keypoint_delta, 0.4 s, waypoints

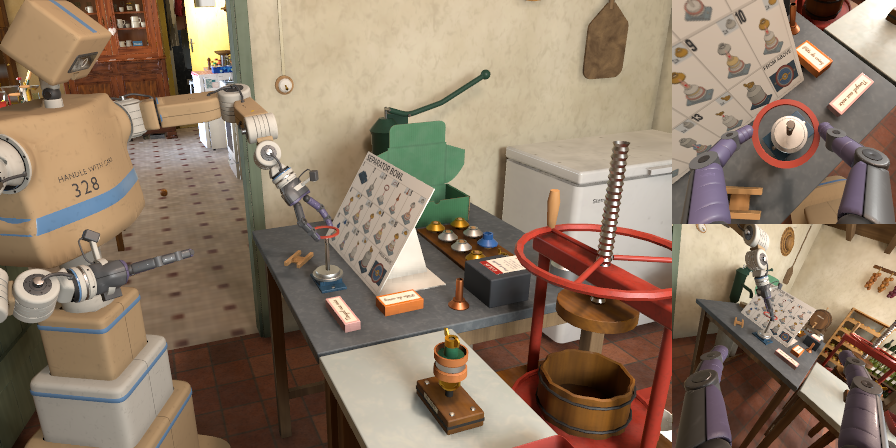R -333 430 967, 68 9 73, 69 -41 -60, 126, tips 0 -74 146, 0 74 147. L -51 526 1344, 57 80 -21, -34 0 -94, 73, tips 0 47 146, 0 -43 147. Base. Camera 1492, -1 36 93, 100 3 0

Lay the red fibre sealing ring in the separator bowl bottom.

R500500500i500500500 L506550492506500515495500487t500489499i500516498 B500500500
